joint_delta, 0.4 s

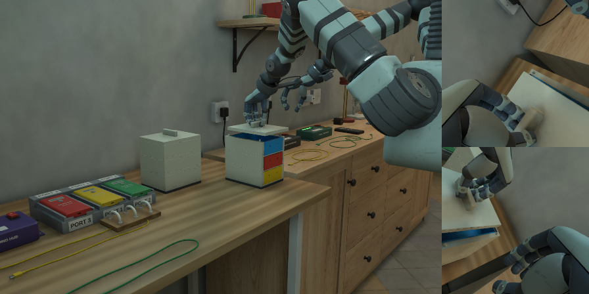R joints 156 31 28 122 22 2 -32, 509 -149 228, 15 5 -99, 91 39 15, 19, tips 13 23 104, 18 55 105, 3 55 105, -10 55 102. L joints 138 1 47 95 39 -8 -4, 545 -14 192, -1 -1 -100, -98 20 1, 8, tips 12 -27 105, 17 -47 106, 3 -46 105, -11 -43 102. Torso joints 679. Base. Camera -169 980 399, 64 -73 -23, -75 -66 0

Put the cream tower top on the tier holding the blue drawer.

R501500500501501500501501t500499500i500500500m500500499r500500500 L462459487425496488493492t500487496i500510496m500502499r501503499 B500500500
